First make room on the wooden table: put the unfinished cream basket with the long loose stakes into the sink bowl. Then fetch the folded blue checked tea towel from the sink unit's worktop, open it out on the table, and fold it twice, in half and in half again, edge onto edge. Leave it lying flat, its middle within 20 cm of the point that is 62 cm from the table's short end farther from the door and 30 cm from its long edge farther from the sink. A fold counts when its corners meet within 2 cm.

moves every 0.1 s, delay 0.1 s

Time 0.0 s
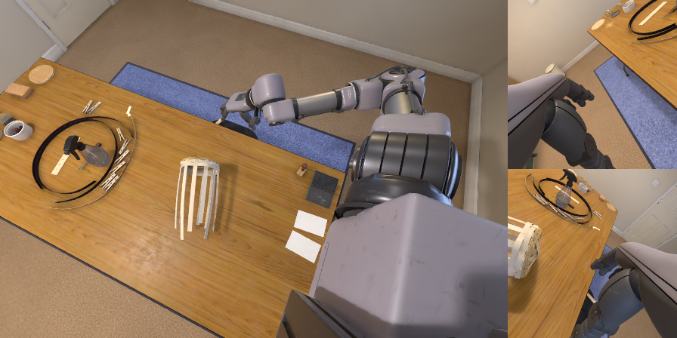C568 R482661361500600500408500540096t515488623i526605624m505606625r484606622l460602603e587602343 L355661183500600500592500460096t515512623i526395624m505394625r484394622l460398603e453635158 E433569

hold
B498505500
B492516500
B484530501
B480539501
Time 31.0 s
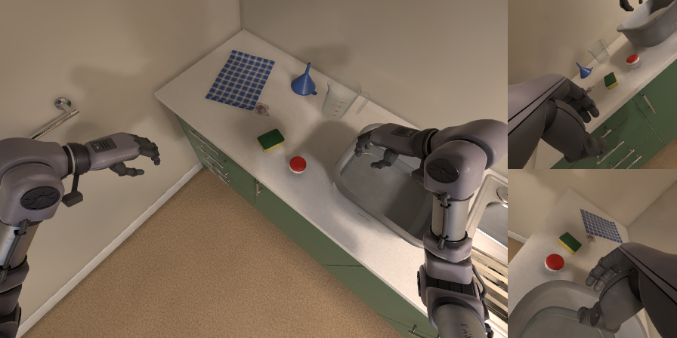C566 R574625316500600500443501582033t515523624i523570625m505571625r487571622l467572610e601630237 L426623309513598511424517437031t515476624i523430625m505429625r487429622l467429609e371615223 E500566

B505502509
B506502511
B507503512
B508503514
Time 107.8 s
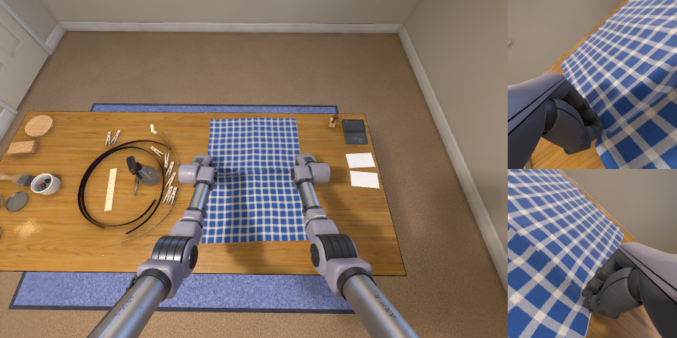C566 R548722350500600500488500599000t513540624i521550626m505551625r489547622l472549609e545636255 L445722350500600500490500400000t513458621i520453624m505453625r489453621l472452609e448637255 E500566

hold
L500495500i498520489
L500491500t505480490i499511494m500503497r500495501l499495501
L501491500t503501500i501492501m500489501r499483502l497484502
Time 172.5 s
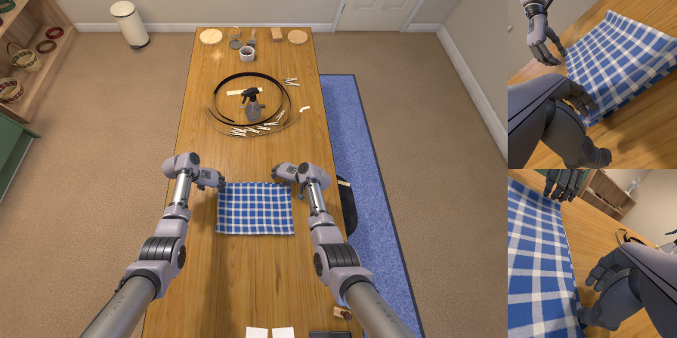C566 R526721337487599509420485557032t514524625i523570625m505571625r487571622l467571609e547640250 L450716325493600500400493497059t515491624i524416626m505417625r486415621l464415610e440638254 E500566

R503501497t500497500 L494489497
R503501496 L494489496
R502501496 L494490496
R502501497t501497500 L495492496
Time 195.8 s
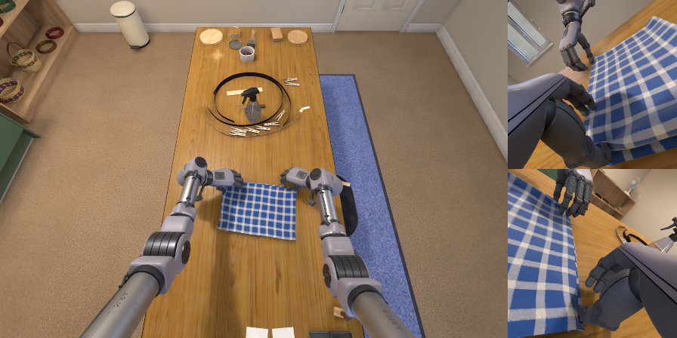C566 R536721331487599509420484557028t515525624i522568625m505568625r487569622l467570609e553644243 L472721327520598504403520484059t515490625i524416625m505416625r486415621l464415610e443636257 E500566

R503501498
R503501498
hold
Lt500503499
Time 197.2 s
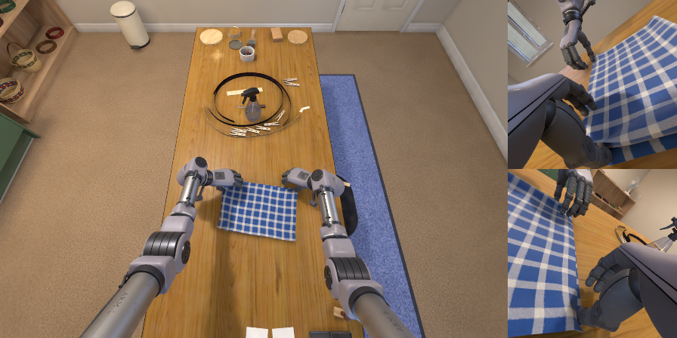C566 R537721330487599509420484558032t515522625i522569625m505569625r487570622l467570609e554644242 L472721327520598504403520484059t515490624i524416625m505416625r486415621l464415610e443636257 E500566

R500495502t500501500
R501493502t500503500
R502492502500499500500
R506492502500498500500
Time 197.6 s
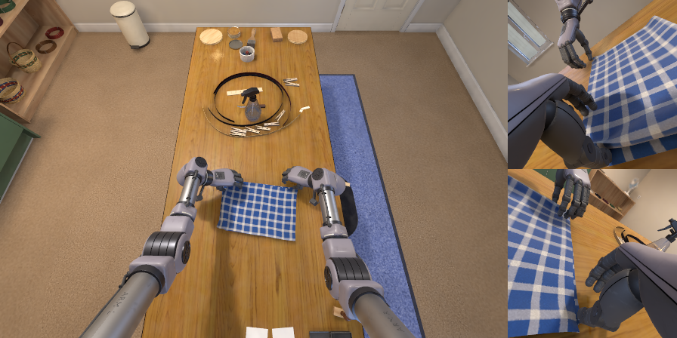C566 R537718331487599509420484557031t515523625i522569625m505569625r487570622l467570609e554644242 L472721327520598504403520484060t515491624i524416625m505416625r486415621l464415610e444636257 E500566

R512494502500497500500
R519497499500496500500
R525498497500495500500
R529499496500494501500
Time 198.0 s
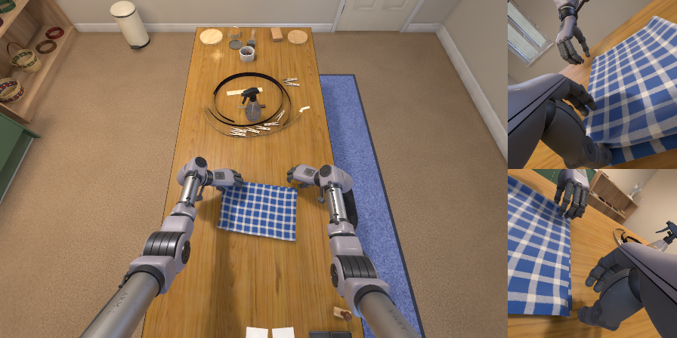C566 R543716331487599508417484553030t515524625i522569625m505569625r487570622l467570609e558644243 L472721327520598504403520484059t515491624i524416625m505416625r486415621l464415610e443636257 E500566

R530500496501493501500
R530500495501493500500
R530500495500493500500
R528500496500494501500
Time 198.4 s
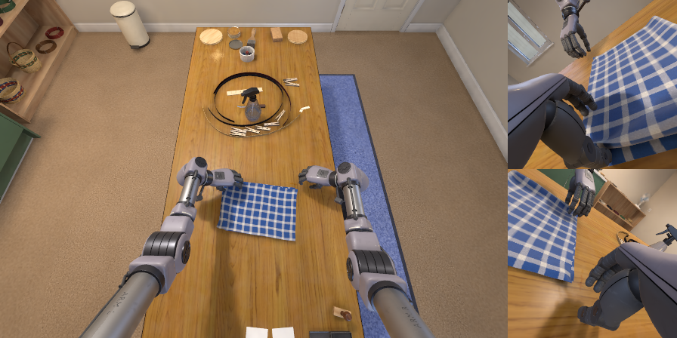C566 R557716329485599508412483544030t515524625i522569625m505569625r487570622l467570609e567641246 L472721327520598504403520484059t515491624i524416625m505416625r486415621l464415610e443636257 E500566

R523500496500495501500
R517500497500496500500
R510500498
R504500499500499500500
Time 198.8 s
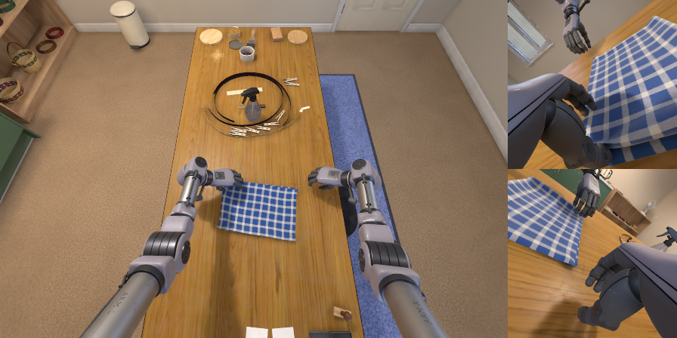C566 R566716328484598507409482538030t515524625i522569625m505569625r487570622l467570609e574636250 L472721327520598504403520484060t515491624i524416625m505416625r486415621l464415610e443636257 E500566

R501501499
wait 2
L500501499
L500501498
hold
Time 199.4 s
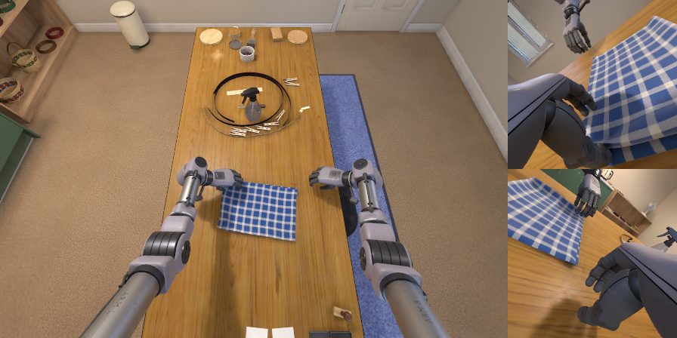C566 R566716328484598507409482537030t515524625i522569625m505569625r487570622l467570609e574636251 L472721327520598504403520484060t515491624i524416625m505416625r486415621l464415610e443636257 E500566

L500500498t501502500
L499499499
L499498500
L499495500
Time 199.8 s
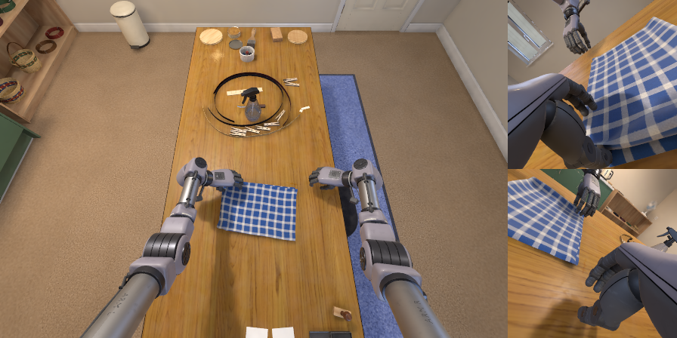C566 R566716328484598507409482537030t515524625i522569625m505569625r487570622l467570609e574636251 L472720327520598504403521484061t515492624i524416625m505416625r486415621l464415610e443636256 E500566

L499493500t500499500
L498491500t499498500
L496489500
L493488500500499500500
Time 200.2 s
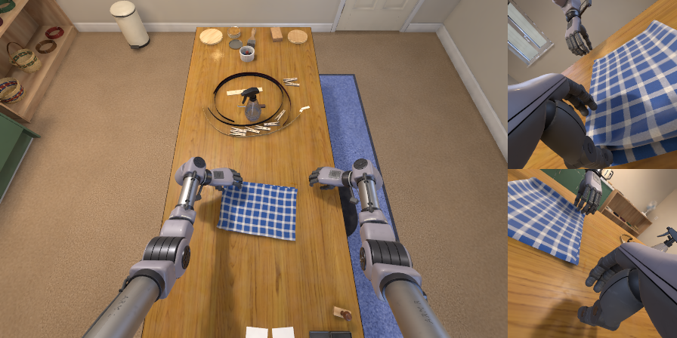C566 R566716328484598507409482537030t515524625i522569625m505569625r487570622l467570609e574636251 L471718327520598504404521484061t516492624i524416625m505416625r486415621l464415610e443638254 E500566

L489489500499498500500
L481492501499497501500
L474495502500495501500
L468497502500493501500
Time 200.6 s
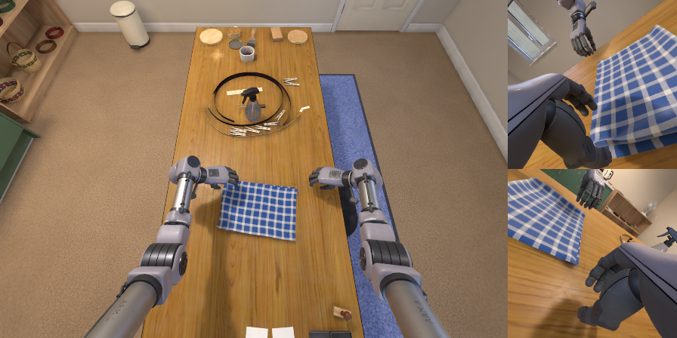C566 R566716328484598507409482537030t515524625i522569625m505569625r487570622l467570609e574636251 L466713327519598504404520481060t515491624i524416625m505416625r486415621l464415610e440640250 E500566

L464498503499493502500
L464499503499493502500
L465499503499492502500
L467500501499493502500
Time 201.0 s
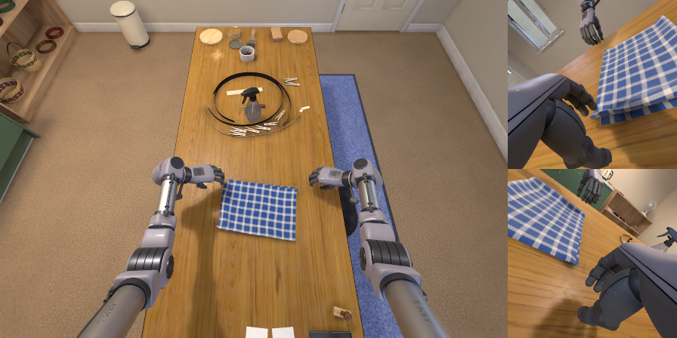C566 R566716328484598507409482537030t515524625i522569625m505569625r487570622l467570609e574636251 L450712328517599505406517471060t515491624i524416625m505416625r486415621l464415610e432641248 E500566

L470499502500494502500
L477499502500495501500
L486500501500497500500
L494500501
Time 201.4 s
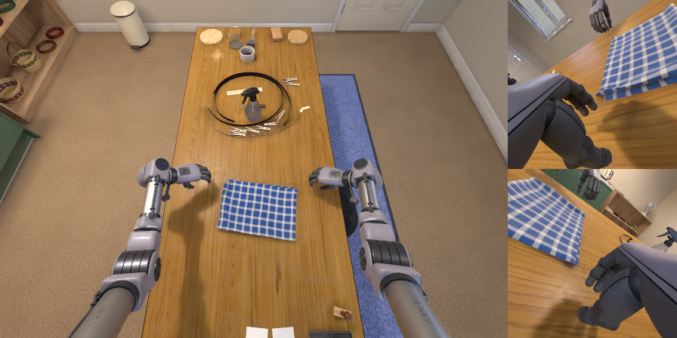C566 R566716328484598507409482537030t515524625i522569625m505569625r487570622l467570609e574636251 L438711329514599505409515461060t515491624i524416625m505416625r486415621l464415610e424641246 E500566

L499500500500499501500
L500500500
hold
B499500500
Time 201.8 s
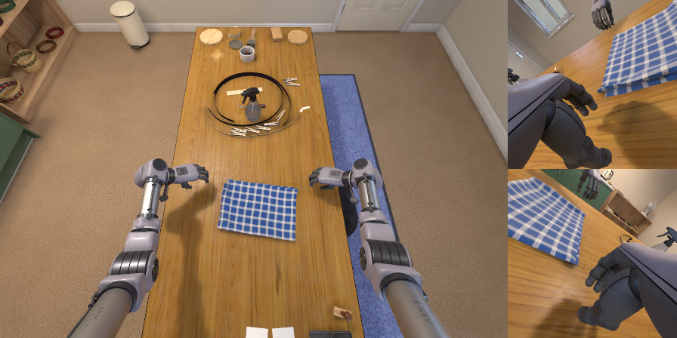C566 R566716328484598507409482537030t515524625i522569625m505569625r487570622l467570609e574636251 L436711329513599505410514460060t515491624i524416625m505416625r486415621l464415610e424641246 E500566

B491497500
B478492500
B464486500
B455483500
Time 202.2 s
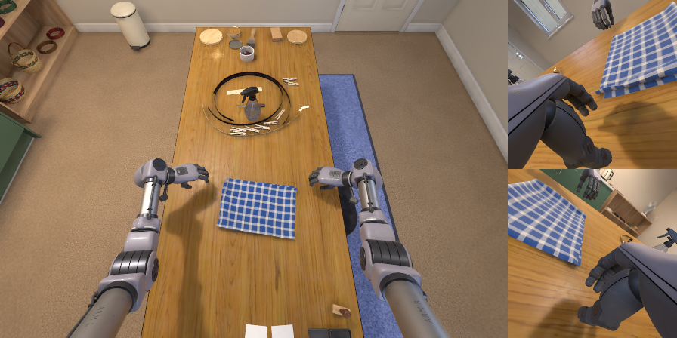C565 R566716329484598507409482537030t515524625i522569625m505569625r487570622l467570609e575636249 L436711330513599506409514460060t515491624i524416625m505416625r486415621l464415610e424641244 E500566

B453483500
B457485500
B468488500
B483494500
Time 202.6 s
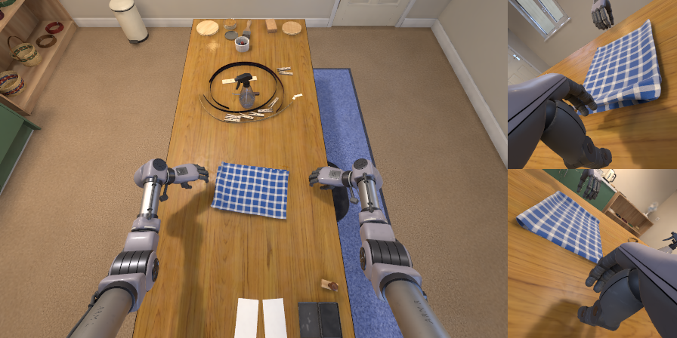C566 R566716328484598507409483537030t515524625i522569625m505569625r487570622l467570609e574636251 L436712329513599505409514460060t515491624i524416625m505416625r486415621l464415610e424641246 E500566

hold
hold
hold
hold
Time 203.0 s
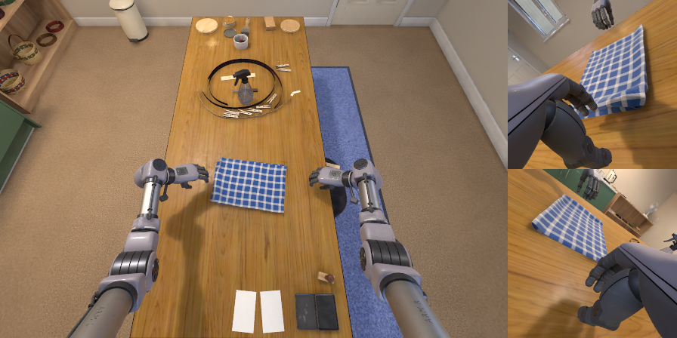C566 R566716328484598507409482537030t515524625i522569625m505569625r487570622l467570609e574636251 L436711329513599506409514460060t515491624i524416625m505416625r486415621l464415610e424641246 E500566

hold
hold
R498500502500501500500 L501500501500498500500t500502500i500498500m500498500r500498500l500498500
R495500503500502500500 L502500503499494500500t500505500i501494500m500494500r500495500l499495499
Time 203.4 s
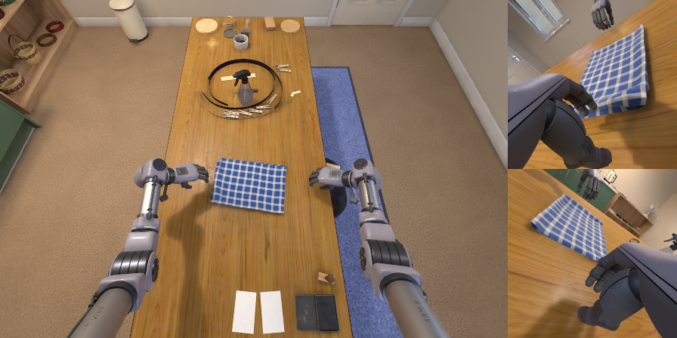C566 R566716328484598507409482537030t515524625i522569625m505569625r487570622l467570609e574636251 L436711330513599506410514460060t515491624i524416625m505416625r486415621l464415610e424641246 E500566

R490499506500504500500 L504500505499490501500t500507500i501493500m500493500r499493500l499494498
R486499508500506500500 L506500506499487502500
R483499510500507500500 L507501507498484502500
R482498511500508500500 L507500509498482502500i500499500m500499500
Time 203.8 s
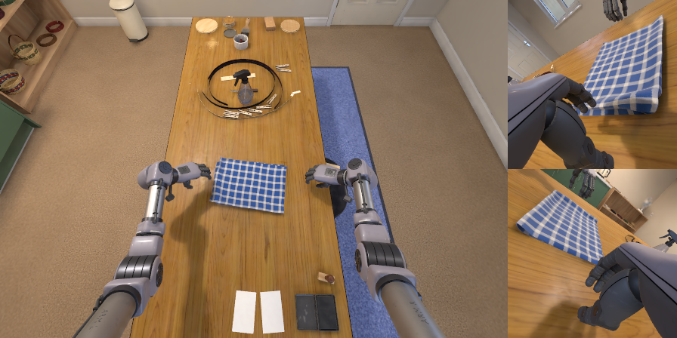C566 R562716331484598508411482542030t515524625i522569625m505569625r487570622l467570609e572637250 L437711331511599506416512448073t515497624i524409625m505409625r485409621l463411609e426643243 E500566

R482498512501508500500 L507500509499482502500
R482499512501508500500 L507500509499482502500
R482498511500507501500 L507501509498482502500
R482498511500507501500 L508500510498482502500
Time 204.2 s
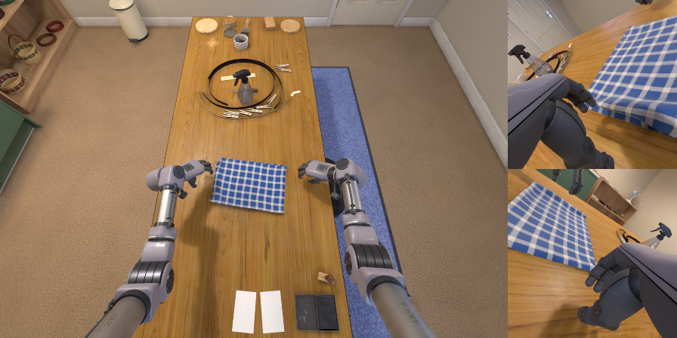C566 R553715336485598510418482554030t515524625i522569625m505569625r487570622l467570609e566639249 L441712336506600505435508424074t515498624i525409625m505409625r485408621l463412609e433645240 E500566

R481498512500508500500 L508500510499482502500
R481499512500508500500 L507500509499482503500
R481498512501508500500 L507501509498481503500
R483498512501508500500 L508500510498482502500
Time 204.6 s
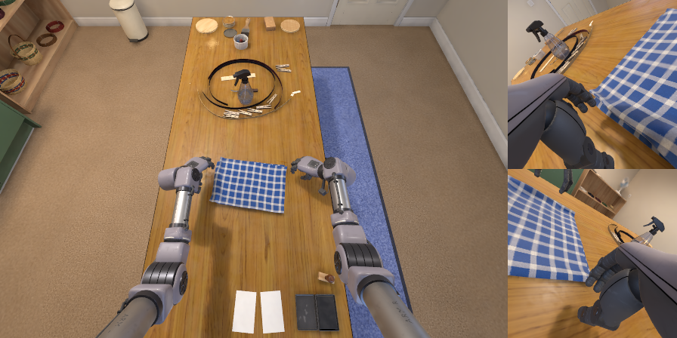C566 R546714341486598511424482562030t515524625i522569625m505569625r487570622l467570609e560640250 L443712339502600504456504410074t515498624i525409625m505409625r485408621l463412609e441646240 E500566

R482499511500508500500 L508500510498482502500
R481498512500508500500 L507501509498482502500
R482498512501508500500 L508501509498482502500
R482498512501508500500 L508500510498482502500
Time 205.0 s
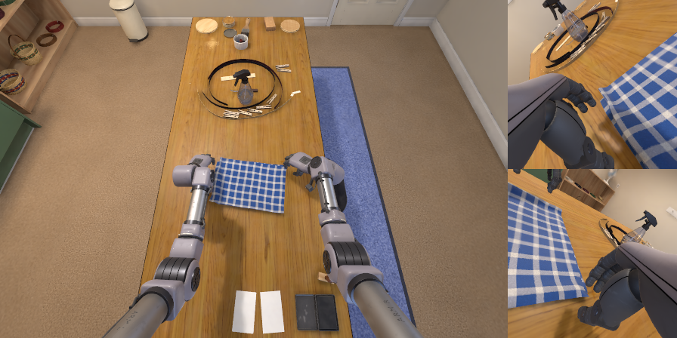C566 R537713347487598514433481572030t515524625i522569625m505569625r487570622l467570609e553640251 L447712344499600500486500401074t515498624i525409625m505409625r485408621l463412609e449644242 E500566

R482499511500507500500 L507501509498482502500
R482499511500507500500 L506501509499483503500
R485501508500506500500 L506503507499486502500
R489502506500504500500 L505505505499490501500
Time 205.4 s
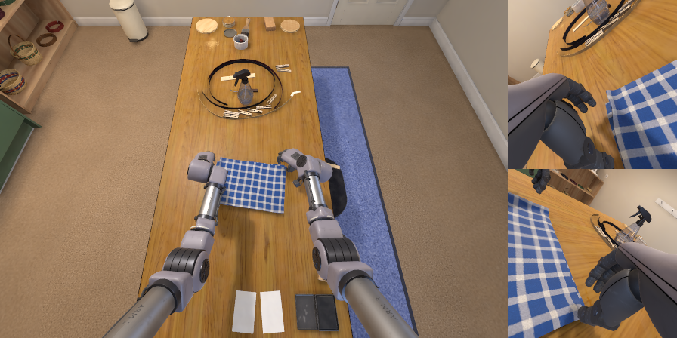C566 R530713352488598515441481579030t515524625i522569625m505569625r487570622l467570609e546638253 L450712348496600497512497401074t515498624i525409625m505409625r485408621l463412609e455641247 E500566

R493505504500503500500 L504507503500494501500
R496507502 L503508501
R497508500 L502510499500499500500
R498508500 L502510500
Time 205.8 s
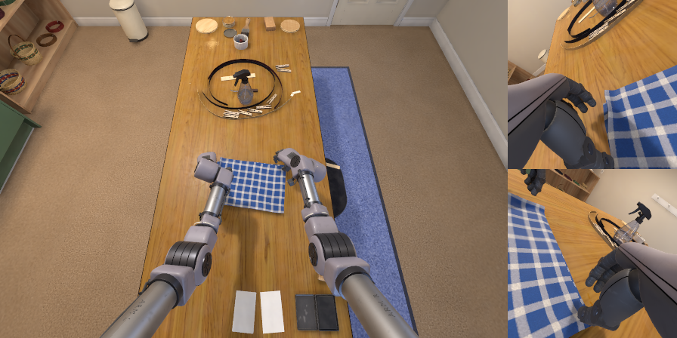C566 R527715353489598515444481581030t515524625i522569625m505569625r487570622l467570609e543636256 L451716349495600496519497402074t515498624i525409625m505409625r485408621l463412609e457638251 E500566

R498507500 L502509501500501500500
R499506500 L502508500
R499505500 L501505500500502500500
R500504500 L501504500500503500500
